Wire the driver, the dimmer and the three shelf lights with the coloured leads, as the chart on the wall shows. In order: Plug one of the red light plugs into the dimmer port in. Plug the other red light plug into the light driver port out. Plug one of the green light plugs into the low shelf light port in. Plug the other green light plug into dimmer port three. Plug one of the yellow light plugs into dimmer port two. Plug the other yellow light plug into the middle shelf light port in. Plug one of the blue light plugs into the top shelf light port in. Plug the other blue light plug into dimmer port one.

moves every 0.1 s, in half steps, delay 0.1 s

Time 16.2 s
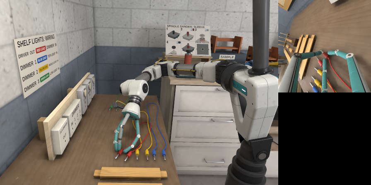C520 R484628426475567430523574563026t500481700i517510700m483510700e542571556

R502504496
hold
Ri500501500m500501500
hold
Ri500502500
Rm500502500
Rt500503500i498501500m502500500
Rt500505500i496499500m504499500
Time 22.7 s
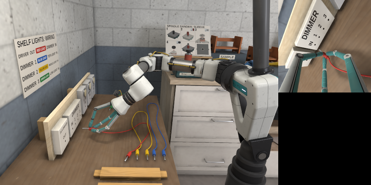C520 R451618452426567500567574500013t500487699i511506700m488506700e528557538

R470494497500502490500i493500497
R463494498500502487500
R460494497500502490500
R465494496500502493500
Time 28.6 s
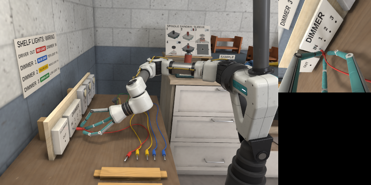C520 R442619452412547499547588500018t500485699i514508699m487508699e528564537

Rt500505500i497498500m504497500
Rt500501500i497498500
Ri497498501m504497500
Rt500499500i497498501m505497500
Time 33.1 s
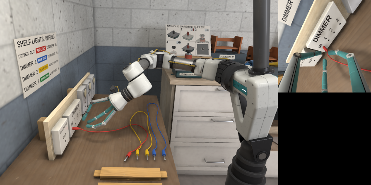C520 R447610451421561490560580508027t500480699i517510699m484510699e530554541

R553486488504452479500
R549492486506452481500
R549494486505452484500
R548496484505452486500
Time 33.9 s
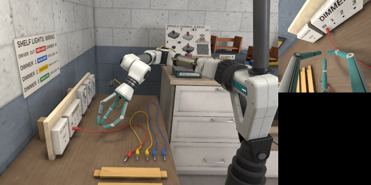C520 R463609445445574460560568543027t500480699i517510699m484510699e540552554

R551500484502448499500
R551500484498448501500
R551500484496450501500
R550502483492450503500
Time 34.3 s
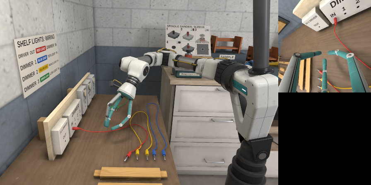C520 R472609442458574448546567558027t500480699i517510699m484510699e543555558

R549502486491450504500
R548504484491450504500
R548506484491450504500
R550510483490448503500
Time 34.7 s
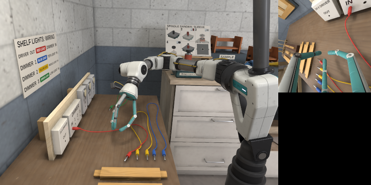C520 R481610439474571435526570566027t500480699i517510699m484510699e546563561

R550516483490448503500
R545524484490452503500e502548496
R542532483494456502500
R534538485496464501500
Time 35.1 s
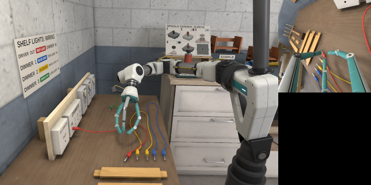C520 R489613436491568427508574567027t500480699i517510699m484510699e547570561

R528538487497472500500
R520534490500480500500
R512524493500488500500
R509516496500492500500
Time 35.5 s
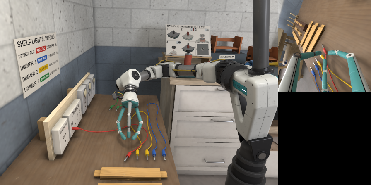C520 R493619434501567426499574567027t500480699i517510699m484510699e546574559

hold
hold
R503500498
hold
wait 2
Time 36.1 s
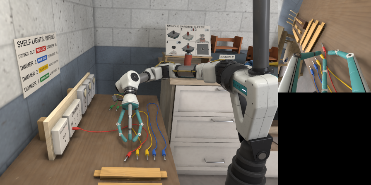C520 R493620434502567426498575567027t500480699i517510699m484510699e546575559

R501500492
R502502483
R502508469
R500512457501502502500
R499520448
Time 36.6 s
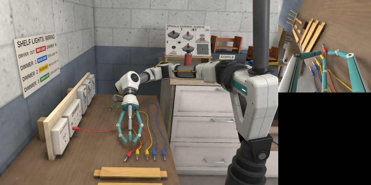C520 R493621432502567426498574567027t500480699i517510699m484510699e544576557

R498526444501504502500
R500528453
R502528463500502500500
R502524476
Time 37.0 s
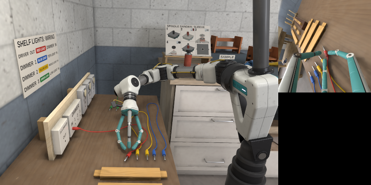C520 R493625424501567426499574567027t500480699i517510699m484510699e540578552

R502520486
R501512492
R504510495m498502501
Rm496504502
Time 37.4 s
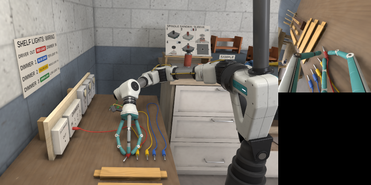C520 R493628422501567426499574567024t500480699i517510699m486507698e539579551

R502502496
Ri500502501
hold
Rm498503501
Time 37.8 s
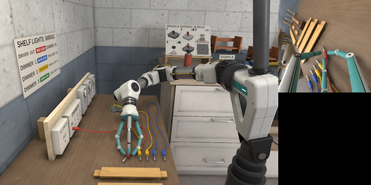C520 R493628422501567426499574567025t500480699i516508699m484508699e539579551

Ri500503501
Rt500503500i498501501m502501501
Rt500505500i496499500m504499500
Rt500505500i495499500
Rt500502499i497500499
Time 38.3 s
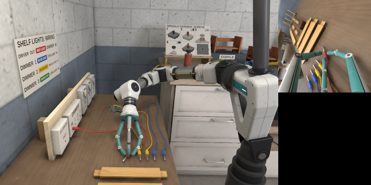C520 R493628422501567426499574567019t500484699i514507700m486507699e539579551

Rt500504499i493497498m507497498
Rt500504499
Rt500504499i493497498m507497498
hold
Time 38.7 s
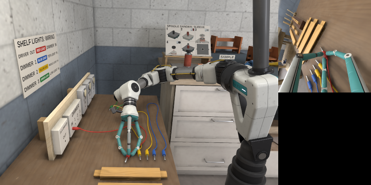C520 R493629422501567426499574567012t500489698i512505699m488505699e539579551

hold
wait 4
R502496499
R502494499
R502490499
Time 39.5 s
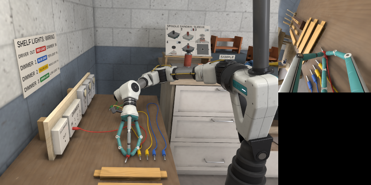C520 R493628422501567426499574567011t500490698i512505699m488505699e539579551

R503484498
R503474498
R503464498
R502454499
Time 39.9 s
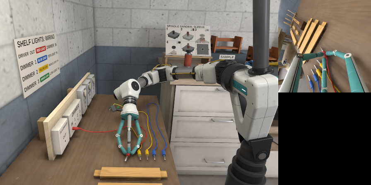C520 R493626422501567426499574567011t500490698i512505699m488505699e539578551

R502452499e497474502
R502458499
R502468499
hold
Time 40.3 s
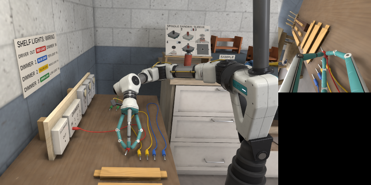C520 R493619422501567426499574567011t500490698i512505699m488505699e539575551

R502490499
hold
hold
hold
R499490498500504500500
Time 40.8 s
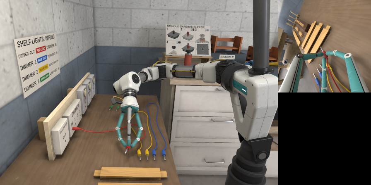C520 R493618422501567426499574567011t500490698i512505699m488505699e539573552

R494480499500510500500
R487470500500520500500
R481464502500528500500
R474466502500536500500
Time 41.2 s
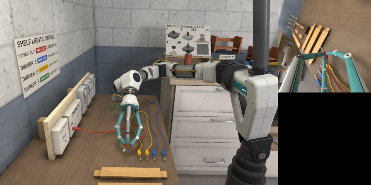C520 R491615422497567426503574567011t500490698i512505699m488505699e539572552

R467470502501544502500
R464480502501548502500
R464488502500550500500
R462492503500552500500
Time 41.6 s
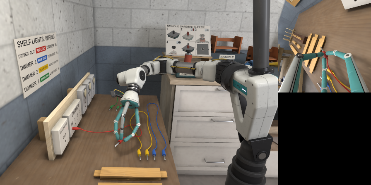C520 R485612423480567429518574565011t500490698i512505699m488505699e539566554

R462496503500552500500e491450492
R461496502500552500500e488448487
R460498500500552500500
R460496500500552500500
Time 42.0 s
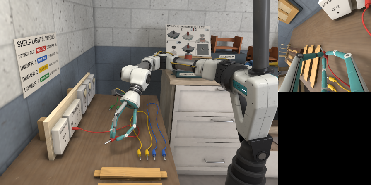C520 R477611424460567438537574556011t500490698i512505699m488505699e538557552

R459496498501552502500
R459496498501552502500
R459496498501554502500
R456494498500554500500e466486448
